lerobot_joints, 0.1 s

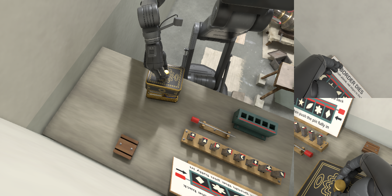R joints -16 35 25 128 59 -79 22, 333 -319 951, -1 43 -90, 100 -8 -4, 14, tips 15 32 124, 24 63 125, 6 60 125, -10 43 56, -22 42 51. L joints 9 26 12 104 92 -47 34, 502 243 1104, 27 -96 1, -96 -27 -4, 96, tips 15 12 123, 21 -106 124, 4 -106 125, -13 -107 122, -28 -104 102. Torso joints 368. Base. Camera 735 -352 1580, -40 -3 -91, -14 99 3
{"right_j1.pos": -15.6, "right_j2.pos": 35.5, "right_j3.pos": 25.4, "right_j4.pos": 128.5, "right_j5.pos": 58.8, "right_j6.pos": -79.4, "right_j7.pos": 21.5, "right_grip.pos": 15, "right_thumb_x.pos": 15.1, "right_thumb_y.pos": 32.0, "right_thumb_z.pos": 123.9, "right_index_x.pos": 23.5, "right_index_y.pos": 62.8, "right_index_z.pos": 125.3, "right_middle_x.pos": 5.9, "right_middle_y.pos": 60.0, "right_middle_z.pos": 124.7, "right_ring_x.pos": -10.4, "right_ring_y.pos": 43.3, "right_ring_z.pos": 55.6, "right_little_x.pos": -22.0, "right_little_y.pos": 41.8, "right_little_z.pos": 50.6, "left_j1.pos": 8.6, "left_j2.pos": 26.5, "left_j3.pos": 11.9, "left_j4.pos": 104.4, "left_j5.pos": 92.4, "left_j6.pos": -46.8, "left_j7.pos": 33.8, "left_grip.pos": 100, "left_thumb_x.pos": 15.0, "left_thumb_y.pos": 12.0, "left_thumb_z.pos": 123.1, "left_index_x.pos": 21.1, "left_index_y.pos": -105.6, "left_index_z.pos": 124.2, "left_middle_x.pos": 4.0, "left_middle_y.pos": -106.2, "left_middle_z.pos": 125.3, "left_ring_x.pos": -12.6, "left_ring_y.pos": -106.9, "left_ring_z.pos": 121.5, "left_little_x.pos": -28.1, "left_little_y.pos": -104.4, "left_little_z.pos": 102.2, "t1.pos": 368.1, "forward.pos": 0.0, "left.pos": 0.0, "turn_left.pos": 0.0}

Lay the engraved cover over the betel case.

{"right_j1.pos": -15.3, "right_j2.pos": 36.0, "right_j3.pos": 24.5, "right_j4.pos": 127.3, "right_j5.pos": 60.4, "right_j6.pos": -78.8, "right_j7.pos": 19.1, "right_grip.pos": 1, "right_thumb_x.pos": 19.6, "right_thumb_y.pos": 58.1, "right_thumb_z.pos": 112.9, "right_index_x.pos": 21.3, "right_index_y.pos": 47.6, "right_index_z.pos": 119.6, "right_middle_x.pos": 5.3, "right_middle_y.pos": 48.6, "right_middle_z.pos": 118.8, "right_ring_x.pos": -10.6, "right_ring_y.pos": 43.6, "right_ring_z.pos": 55.4, "right_little_x.pos": -21.6, "right_little_y.pos": 41.8, "right_little_z.pos": 50.5, "left_j1.pos": 8.5, "left_j2.pos": 26.5, "left_j3.pos": 11.9, "left_j4.pos": 104.4, "left_j5.pos": 92.5, "left_j6.pos": -46.8, "left_j7.pos": 33.8, "left_grip.pos": 100, "left_thumb_x.pos": 15.0, "left_thumb_y.pos": 11.9, "left_thumb_z.pos": 123.1, "left_index_x.pos": 21.1, "left_index_y.pos": -105.6, "left_index_z.pos": 124.2, "left_middle_x.pos": 4.0, "left_middle_y.pos": -106.2, "left_middle_z.pos": 125.3, "left_ring_x.pos": -12.6, "left_ring_y.pos": -106.9, "left_ring_z.pos": 121.5, "left_little_x.pos": -28.1, "left_little_y.pos": -104.4, "left_little_z.pos": 102.2, "t1.pos": 368.1, "forward.pos": 0.0, "left.pos": 0.0, "turn_left.pos": 0.0}
